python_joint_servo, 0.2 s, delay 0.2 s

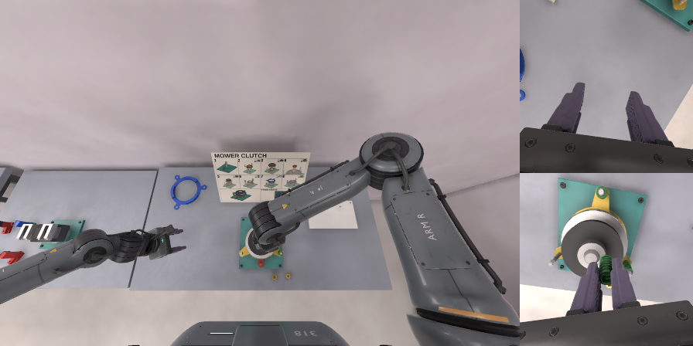R joints 84 7 -117 122 -69 -19 2, 248 -28 197, 0 0 -100, 35 -94 0, 17. L joints 81 88 -132 128 -30 -15 -139, 242 320 158, 12 -33 -94, -94 -34 0, 55. Torso joints 643. Base. Head 0 67. Camera 218 0 902, 39 0 -92, 0 -100 0
right.servo_j([1.466, 0.122, -2.044, 2.124, -1.203, -0.340, 0.039])
right.gripper.move(0.017)
left.servo_j([1.407, 1.539, -2.307, 2.232, -0.524, -0.253, -2.417])
left.gripper.move(0.055)
torso.move(0.643)
base.move(0.000, 0.000, 0.000)
head.move(-0.001, 1.169)

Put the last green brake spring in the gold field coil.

right.servo_j([1.395, -0.172, -2.037, 1.949, -1.221, -0.325, -0.099])
right.gripper.move(0.000)
left.servo_j([1.407, 1.541, -2.307, 2.232, -0.524, -0.253, -2.418])
